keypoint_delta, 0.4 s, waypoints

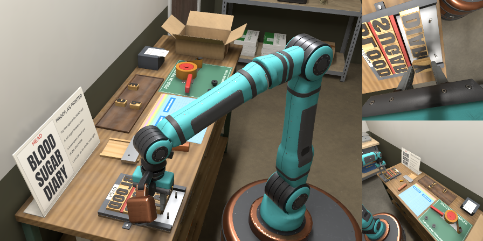R -61 871 820, 0 100 0, 96 0 -27, 44. Camera 942, 1 57 82, 100 -2 0

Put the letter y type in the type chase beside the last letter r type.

R500502500510501496489501502
